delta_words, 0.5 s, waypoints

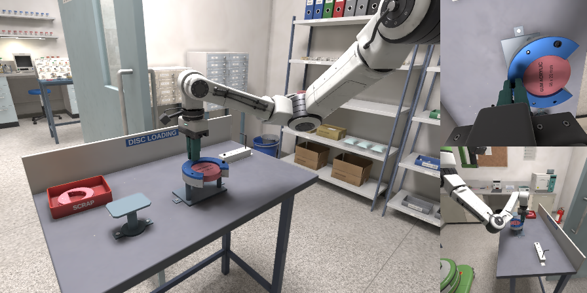R -78 322 746, 0 100 0, 65 0 -76, 8. Base. Camera 441, 1 36 93, 100 -2 0

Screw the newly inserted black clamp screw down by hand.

R up 1 ccw 1 open 15 B500500500
